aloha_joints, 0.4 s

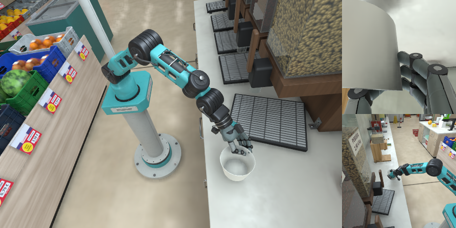R joints 36 51 73 7 11 -94, 608 -471 993, 49 -51 -70, 62 77 -12, 0, tips 0 -7 121, 19 4 123, 0 7 123, -19 4 122. Camera 467 -782 1629, -17 62 -77, 98 5 -18
[0.625, 0.888, 1.279, 0.127, 0.192, -1.647, 0.00, 0.000, -0.007, 0.121, 0.019, 0.004, 0.123, 0.000, 0.007, 0.123, -0.019, 0.004, 0.122]

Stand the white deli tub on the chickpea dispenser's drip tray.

[0.642, 0.849, 1.361, 0.023, 0.150, -1.720, 0.00, 0.000, 0.004, 0.115, 0.019, -0.001, 0.120, 0.000, 0.000, 0.120, -0.019, 0.000, 0.120]
